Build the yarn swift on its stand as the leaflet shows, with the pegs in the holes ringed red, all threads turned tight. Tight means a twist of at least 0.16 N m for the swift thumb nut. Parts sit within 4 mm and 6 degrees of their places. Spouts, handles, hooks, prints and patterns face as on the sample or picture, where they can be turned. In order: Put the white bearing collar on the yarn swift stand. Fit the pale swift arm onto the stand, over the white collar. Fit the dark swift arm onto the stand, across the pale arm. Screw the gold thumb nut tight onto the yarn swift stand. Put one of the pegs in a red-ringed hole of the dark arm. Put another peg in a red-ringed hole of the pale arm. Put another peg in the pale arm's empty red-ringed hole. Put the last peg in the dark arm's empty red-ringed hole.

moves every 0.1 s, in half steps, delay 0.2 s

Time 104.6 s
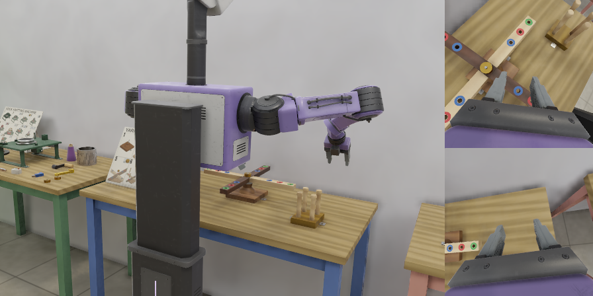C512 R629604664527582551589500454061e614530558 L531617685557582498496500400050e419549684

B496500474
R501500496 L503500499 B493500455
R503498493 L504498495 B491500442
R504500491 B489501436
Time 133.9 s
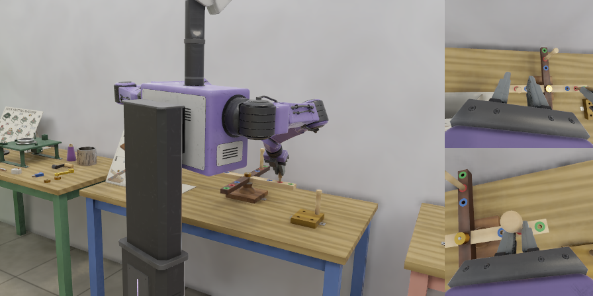C512 R573624687529580552587500451016e580545586 L503579734536582545578500438036e405539680

R501514498
R501512498
R500510500
R500510500
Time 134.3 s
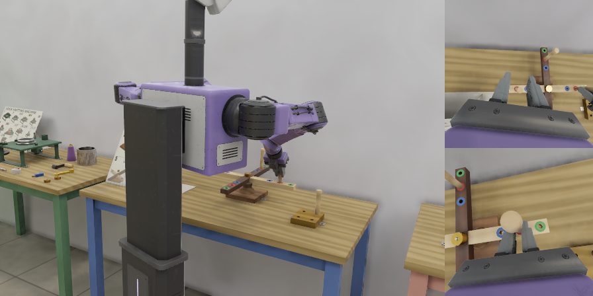C512 R573626687530580552587500451016e580546586 L503579734536582545578500438036e405539680

hold
hold
hold
R501512498499500502500
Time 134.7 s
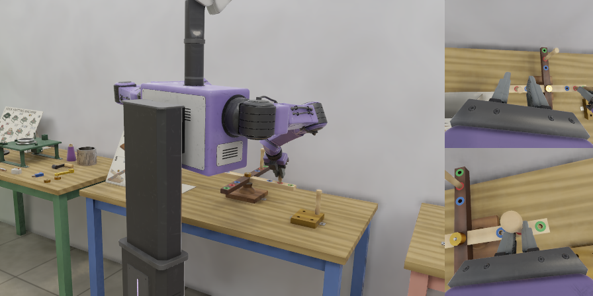C512 R573627687530580552587500451016e580547587 L503579734536582545578500438036e405539680

R501520498
R501526498500500504500
R501530498500500506500
R501530498
R501526498
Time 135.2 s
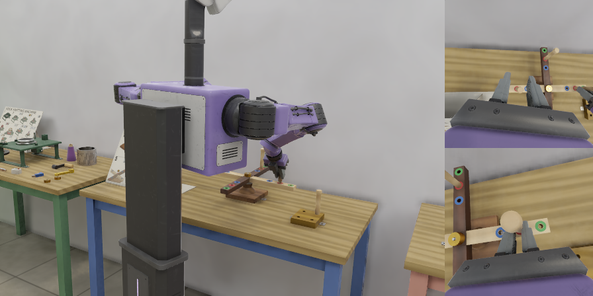C512 R573628687529580553587501451016e580548586 L503579734536582545578500438036e405539680

hold
R500514500
hold
hold
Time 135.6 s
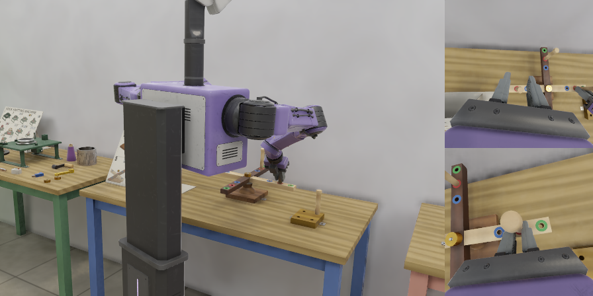C512 R573630687528580553587503451016e580549586 L503579734536582545578500438036e405539680

hold
R500504500496500499500
R498494499495500496519
R498492499
R498494499497500497500
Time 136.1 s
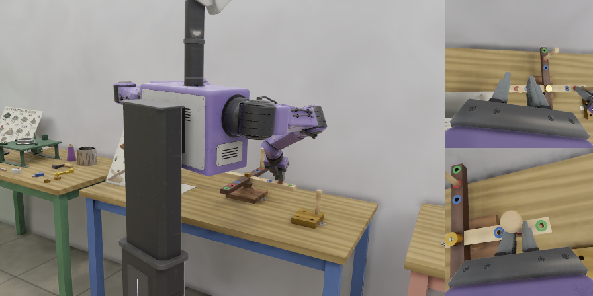C512 R573630687528580553587502451016e580549586 L503579734536582545578500438036e405539680

hold
R499496497
R497488492
R492478486
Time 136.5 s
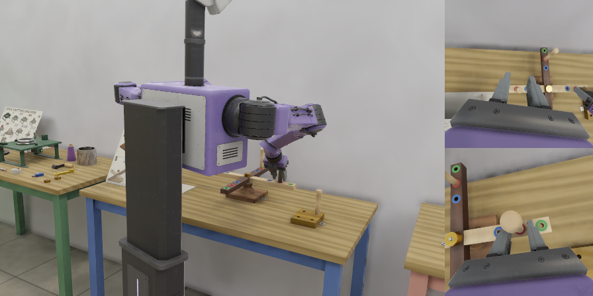C512 R573629687529580552587500451035e579548587 L503579734536582545578500438036e405539680

R486456471
R482438452
R492436426
R510450403
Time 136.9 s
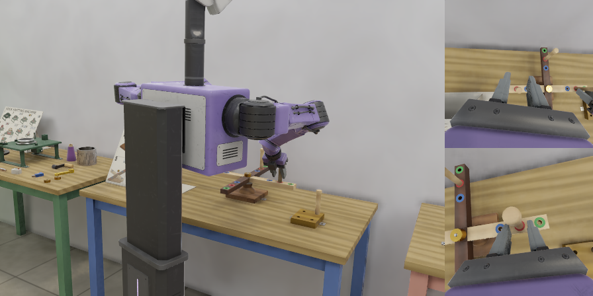C512 R571625684530580552587500451035e581545586 L504579734536582545578500438036e405539680

R537480390
R557510387
R570530388
R574540387
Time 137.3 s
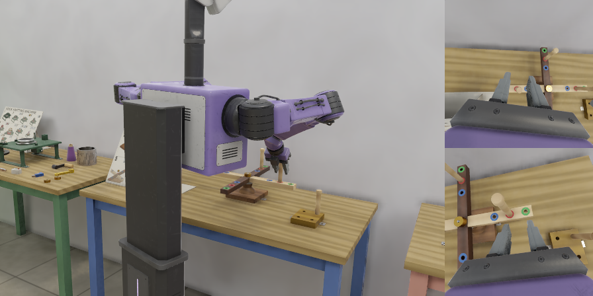C512 R573617669530580552587500451035e590536576 L503579734536582545578500438036e405539680

R574540387
R574540387500500500500
R574540387
R572542393
